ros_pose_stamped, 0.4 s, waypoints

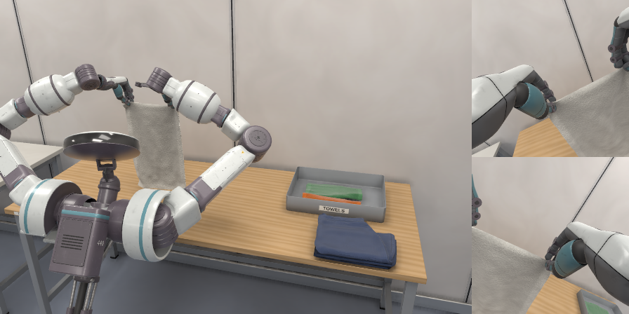R 708 -45 1294, 41 9 -91, 91 -7 41, 0, tips 22 51 150, 30 70 154, 6 70 153. L 709 178 1296, 40 -16 -90, -91 7 -41, 0, tips 24 -50 153, 31 -70 155, 6 -65 153. Base. Camera -957 -749 1799, 89 23 -40, 24 -97 -2
right_pose: {position: {x: 0.7077, y: -0.0445, z: 1.2938}, orientation: {x: 0.707, y: 0.674, z: 0.183, w: 0.112}}
right_gripper: {position: 0.0000}
right_thumb: {thumb_x: 0.0222, thumb_y: 0.0509, thumb_z: 0.1504}
right_index: {index_x: 0.0299, index_y: 0.0698, index_z: 0.1538}
right_middle: {middle_x: 0.0058, middle_y: 0.0697, middle_z: 0.1527}
left_pose: {position: {x: 0.7087, y: 0.1781, z: 1.2965}, orientation: {x: -0.654, y: 0.724, z: -0.195, w: 0.098}}
left_gripper: {position: 0.0000}
left_thumb: {thumb_x: 0.0238, thumb_y: -0.0503, thumb_z: 0.1525}
left_index: {index_x: 0.0305, index_y: -0.0702, index_z: 0.1551}
left_middle: {middle_x: 0.0061, middle_y: -0.0650, middle_z: 0.1532}
base: {forward: 0.0000, left: 0.0000, turn_left: 0.000}

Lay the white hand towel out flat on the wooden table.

right_pose: {position: {x: 0.7080, y: -0.0434, z: 1.2937}, orientation: {x: 0.707, y: 0.674, z: 0.183, w: 0.113}}
right_thumb: {thumb_x: 0.0231, thumb_y: 0.0587, thumb_z: 0.1476}
right_index: {index_x: 0.0295, index_y: 0.0611, index_z: 0.1506}
right_middle: {middle_x: 0.0061, middle_y: 0.0689, middle_z: 0.1517}
left_pose: {position: {x: 0.7087, y: 0.1796, z: 1.2964}, orientation: {x: -0.654, y: 0.724, z: -0.196, w: 0.097}}
left_thumb: {thumb_x: 0.0232, thumb_y: -0.0643, thumb_z: 0.1475}
left_index: {index_x: 0.0294, index_y: -0.0573, index_z: 0.1501}
left_middle: {middle_x: 0.0058, middle_y: -0.0629, middle_z: 0.1518}
base: {forward: -0.0134, left: -0.0382, turn_left: -0.037}
